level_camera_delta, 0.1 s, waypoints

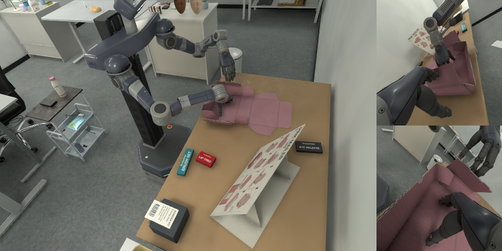R 84 898 972, 2 100 1, 32 -2 95, 96, tips 15 -9 124, 21 103 125, 4 104 125, -13 104 121, -28 102 103. L 121 794 1137, 6 99 -15, -12 16 98, 88, tips 15 2 124, 21 -102 125, 4 -100 125, -12 -101 122, -27 -97 106. Base. Camera 1694, -10 72 69, 99 13 0

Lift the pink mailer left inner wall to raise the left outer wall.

R499513500495501503500t500499500i500500500m496508500r500499500l500500500 L531505587491500499461t500477500i500519501m500520500r500519500l500520503 B500500500
